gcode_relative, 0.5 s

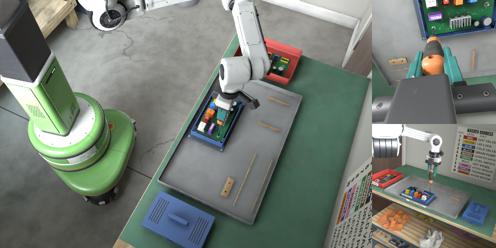R 737 -113 199, -5 1 -100, 20 98 0, 31. Base. Camera 770 -751 1187, -13 49 -86, 97 24 -1

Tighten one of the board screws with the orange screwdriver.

G91 G1 X0.0 Y0.0 Z0.0 A0.1 B0.0 C-1.1 S0.0
